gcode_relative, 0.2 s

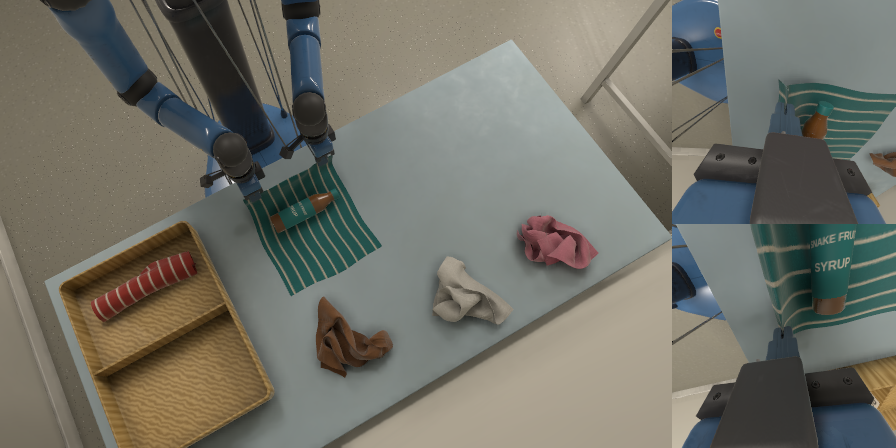R 372 -102 76, 10 0 -99, 99 -1 10, 2. L 372 98 78, 10 0 -99, 99 0 10, 2. Base. Camera 932 -107 1318, -29 12 -95, 49 87 -4

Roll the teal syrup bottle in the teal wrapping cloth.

T1 G91 G1 X9.7 Y-0.2 Z11.0 A0.0 B-1.6 C0.0 S5.5
T2 G91 G1 X10.3 Y-0.8 Z11.1 A-0.3 B-1.7 C0.0 S4.5
